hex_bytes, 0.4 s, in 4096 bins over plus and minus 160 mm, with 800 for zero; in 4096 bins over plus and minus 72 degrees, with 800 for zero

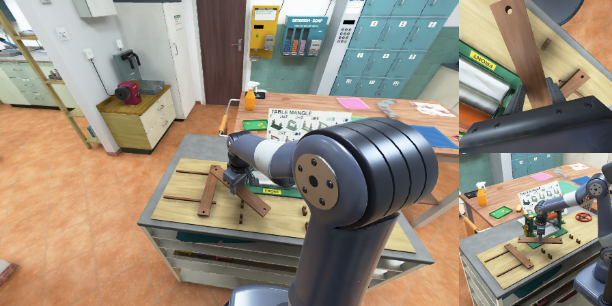R 33 534 416, 0 100 8, -71 6 -70, 45. Base. Camera 662, 0 66 75, 100 0 0

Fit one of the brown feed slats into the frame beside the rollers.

A1240B6BC8297E85BEAD3800800800
